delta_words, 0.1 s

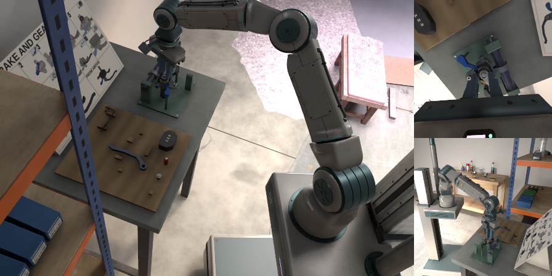R -11 889 891, 0 100 0, -75 0 66, 21. Base. Camera 1861, 11 80 58, 99 -14 0

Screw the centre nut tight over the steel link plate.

R right 1 away 1 ccw 32 B500500500
